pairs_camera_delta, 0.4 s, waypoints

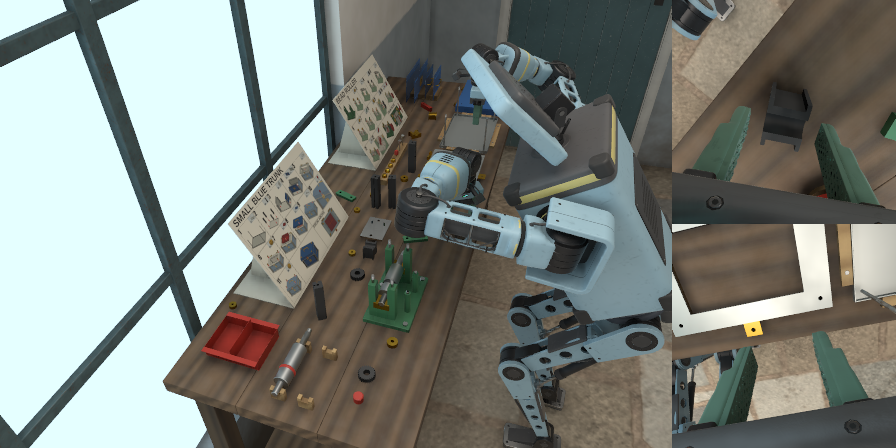R 477 -360 1809, 7 78 62, 35 -60 72, 46. L 377 -12 1631, 7 78 62, -99 14 -6, 53. Base. Camera 1083, -7 -78 -62

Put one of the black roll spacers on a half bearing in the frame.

R: position x=+0 y=+0 z=+0 rotation rx=+0.0 ry=+0.1 rz=+0.0 | L: position x=+1 y=+11 z=+8 rotation rx=+0.1 ry=+0.7 rz=+0.7 | base forward=-1 left=-1 turn_left=+0.0
